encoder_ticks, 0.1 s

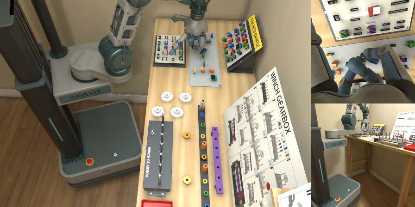R joints 39 -50 16 102 0 62 -5, 561 -33 869, 1 0 -100, 96 27 1, 84, tips 0 -126 136, 14 0 156, 0 -23 109, -15 0 157. Torso joints 478. Base. Camera 114 -912 1725, 17 57 -81, 96 -29 -1
2492,1481,2230,3205,2046,2753,1994,84,0,-126,136,14,0,156,0,-23,109,-15,0,157,478,0,0,2048

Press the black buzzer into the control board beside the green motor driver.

2519,1438,2148,3310,2054,2735,2031,84,0,-126,136,0,0,148,0,-23,109,0,0,149,477,0,0,2048
